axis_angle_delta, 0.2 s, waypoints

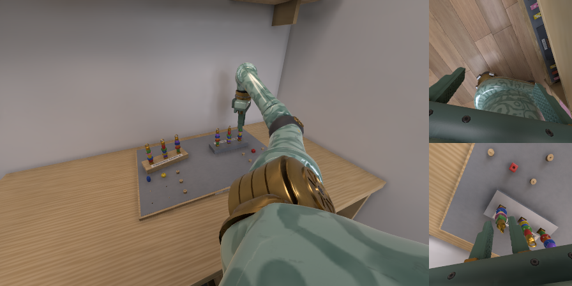R 215 -771 966, 0 -1 -100, 10 100 -1, 25. L 384 147 582, 0 0 -100, 0 -100 0, 110. Base. Head -74 32. Camera 139 -86 1287, 24 -82 -53, -96 -28 0

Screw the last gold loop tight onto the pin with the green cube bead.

right position: 0.1 0.1 -0.1; rotation: 0.09 -0.40 -0.91 0.6
left position: 0.0 0.0 0.0
base: 0.0 0.0 0.0
head: 0.1 0.0
